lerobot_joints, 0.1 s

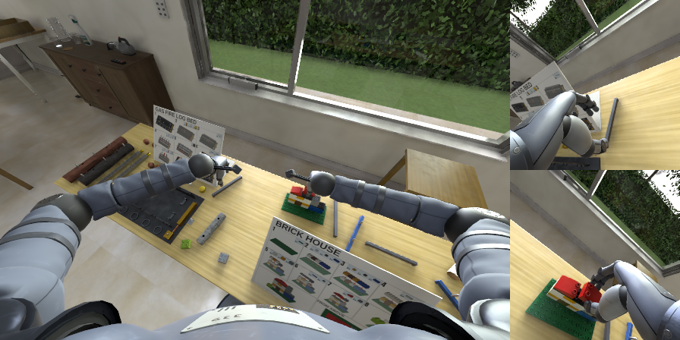R joints 49 46 -80 105 19 -76 92, 522 -227 134, 0 0 -100, 92 -40 0, 25, tips 16 26 124, 24 66 126, 7 66 125, -10 43 56, -22 41 51. L joints 53 38 -76 100 28 -64 62, 564 131 168, 0 0 -100, -99 11 0, 54, tips 15 -12 124, 24 -81 126, 6 -81 125, -10 -40 66, -21 -39 60. Torso joints 841. Base. Head 0 52. Camera 126 0 766, 62 0 -78, 0 -100 0
{"right_j1.pos": 48.7, "right_j2.pos": 46.4, "right_j3.pos": -80.0, "right_j4.pos": 105.1, "right_j5.pos": 19.4, "right_j6.pos": -76.3, "right_j7.pos": 91.8, "right_grip.pos": 26, "right_thumb_x.pos": 16.1, "right_thumb_y.pos": 25.9, "right_thumb_z.pos": 124.2, "right_index_x.pos": 24.5, "right_index_y.pos": 66.0, "right_index_z.pos": 125.5, "right_middle_x.pos": 7.5, "right_middle_y.pos": 66.0, "right_middle_z.pos": 125.0, "right_ring_x.pos": -10.4, "right_ring_y.pos": 42.7, "right_ring_z.pos": 55.9, "right_little_x.pos": -21.8, "right_little_y.pos": 41.5, "right_little_z.pos": 50.7, "left_j1.pos": 52.8, "left_j2.pos": 38.3, "left_j3.pos": -76.3, "left_j4.pos": 99.8, "left_j5.pos": 27.7, "left_j6.pos": -64.1, "left_j7.pos": 62.1, "left_grip.pos": 56, "left_thumb_x.pos": 15.1, "left_thumb_y.pos": -11.9, "left_thumb_z.pos": 124.2, "left_index_x.pos": 23.6, "left_index_y.pos": -81.2, "left_index_z.pos": 125.7, "left_middle_x.pos": 6.2, "left_middle_y.pos": -80.8, "left_middle_z.pos": 125.0, "left_ring_x.pos": -9.9, "left_ring_y.pos": -40.4, "left_ring_z.pos": 65.8, "left_little_x.pos": -21.4, "left_little_y.pos": -38.9, "left_little_z.pos": 59.6, "t1.pos": 841.0, "forward.pos": 0.0, "left.pos": 0.0, "turn_left.pos": 0.0, "pan.pos": 0.1, "tilt.pos": 51.6}

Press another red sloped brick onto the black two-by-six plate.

{"right_j1.pos": 48.6, "right_j2.pos": 46.3, "right_j3.pos": -80.0, "right_j4.pos": 105.0, "right_j5.pos": 19.2, "right_j6.pos": -76.2, "right_j7.pos": 91.9, "right_grip.pos": 10, "right_thumb_x.pos": 19.7, "right_thumb_y.pos": 65.0, "right_thumb_z.pos": 106.3, "right_index_x.pos": 21.0, "right_index_y.pos": 45.1, "right_index_z.pos": 117.7, "right_middle_x.pos": 5.6, "right_middle_y.pos": 46.9, "right_middle_z.pos": 116.0, "right_ring_x.pos": -10.6, "right_ring_y.pos": 42.3, "right_ring_z.pos": 55.9, "right_little_x.pos": -21.2, "right_little_y.pos": 41.0, "right_little_z.pos": 50.9, "left_j1.pos": 52.8, "left_j2.pos": 38.3, "left_j3.pos": -76.3, "left_j4.pos": 99.8, "left_j5.pos": 27.7, "left_j6.pos": -64.1, "left_j7.pos": 62.1, "left_grip.pos": 57, "left_thumb_x.pos": 15.1, "left_thumb_y.pos": -12.0, "left_thumb_z.pos": 124.2, "left_index_x.pos": 23.6, "left_index_y.pos": -82.1, "left_index_z.pos": 125.7, "left_middle_x.pos": 6.1, "left_middle_y.pos": -80.5, "left_middle_z.pos": 124.9, "left_ring_x.pos": -9.9, "left_ring_y.pos": -40.6, "left_ring_z.pos": 65.2, "left_little_x.pos": -20.8, "left_little_y.pos": -39.5, "left_little_z.pos": 59.6, "t1.pos": 841.0, "forward.pos": 0.0, "left.pos": 0.0, "turn_left.pos": 0.0, "pan.pos": 0.0, "tilt.pos": 51.6}
